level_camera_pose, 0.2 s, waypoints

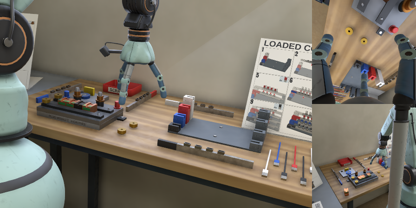R -38 276 943, 0 100 1, 38 -1 92, 142, tips 0 -82 147, 70 41 147, -70 41 147. Base. Camera 381, 2 31 95, 100 -7 0
R490569486500600501538499592142t500500500i500500500m500500500 B500500500

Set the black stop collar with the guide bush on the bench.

R489569487500600501533499594133t500510500i492495500m508495500
